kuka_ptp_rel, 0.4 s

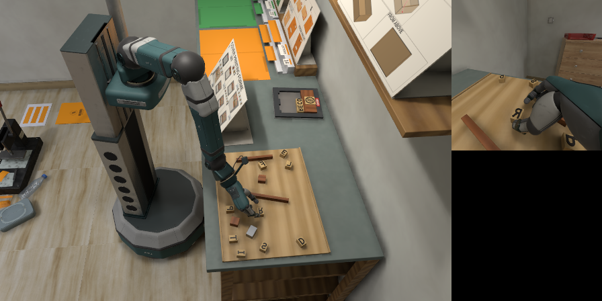R joints 37 65 104 -41 55, 568 -343 51, 63 14 -76, 21 -98 0, 26, tips 15 18 125, 15 75 126, 7 43 74. Torso joints 786. Base. Camera 556 -1000 1172, -10 63 -77, 99 16 0

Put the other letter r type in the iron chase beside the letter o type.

PTP_REL {A1 -0.86, A2 4.23, A3 -3.85, A4 -1.58, A5 1.97}
GRIP(26.0)
